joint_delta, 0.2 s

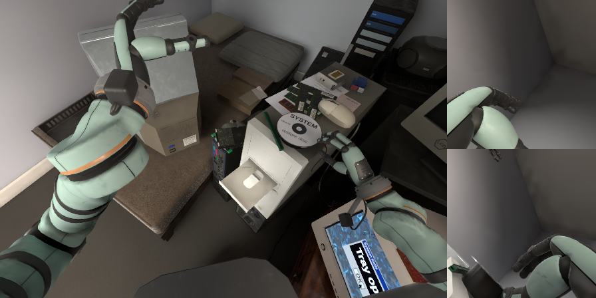R joints -30 42 7 133 43 9 -8, 376 -318 934, 84 22 -50, 48 13 87, 23, tips 13 21 105, 18 56 105, 4 57 105. L joints 47 13 -33 138 3 -81 141, 448 -19 1207, 51 -85 12, -81 -52 -27, 81, tips 13 10 103, 18 -89 104, 3 -89 105. Torso joints 227. Camera 142 -17 1340, 55 -13 -83, -19 -98 3

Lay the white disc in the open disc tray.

R508498491491497501497497t500503499i500498499m500499500
